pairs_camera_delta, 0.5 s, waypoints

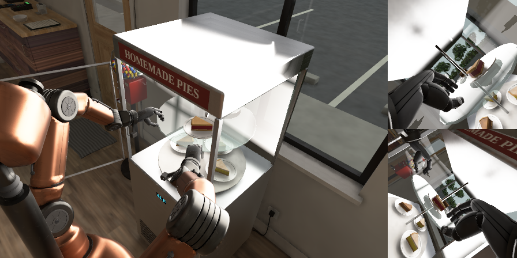R -1 105 1023, 13 27 95, 11 -96 26, 20, tips 13 23 104, 18 55 105, 3 56 105, -10 56 102. L -155 -32 1210, 52 42 75, -64 77 2, 20, tips 13 -23 104, 18 -55 105, 3 -56 105, -10 -56 102. Camera 1077, 6 -78 -62

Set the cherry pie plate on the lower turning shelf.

R: position x=+46 y=-54 z=+113 rotation rx=+15.3 ry=+21.3 rz=+14.8 grip=+1 thumb thumb_x=+0 thumb_y=-1 thumb_z=+1 index index_x=+0 index_y=+0 index_z=+0 middle middle_x=+0 middle_y=+0 middle_z=+0 ring ring_x=+0 ring_y=+0 ring_z=+0 | L: position x=+74 y=-26 z=+52 rotation rx=+8.6 ry=+15.8 rz=+0.9 grip=+1 thumb thumb_x=+0 thumb_y=-1 thumb_z=+0 index index_x=+0 index_y=+0 index_z=+0 middle middle_x=+0 middle_y=+0 middle_z=+0 ring ring_x=+0 ring_y=-1 ring_z=+0
